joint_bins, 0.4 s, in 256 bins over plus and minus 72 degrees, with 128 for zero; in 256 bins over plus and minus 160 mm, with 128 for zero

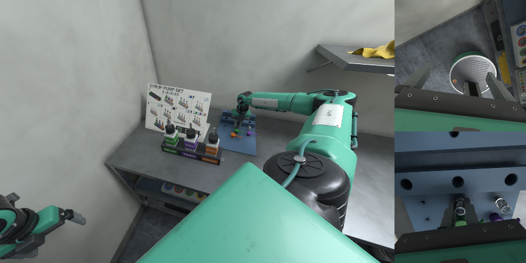R joints 62 86 -84 82 -89 69 44, 459 -691 31, 0 1 -100, -74 -67 0, 18. L joints 53 53 -59 129 73 -103 68, 437 231 119, 0 0 -100, 0 -100 0, 110. Torso joints 675. Base. Head -40 44. Camera 117 -54 630, 55 -46 -70, -64 -77 0

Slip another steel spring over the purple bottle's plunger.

128 128 128 128 128 128 128 37 128 128 128 128 128 128 128 255 128 128 128 128 128 128
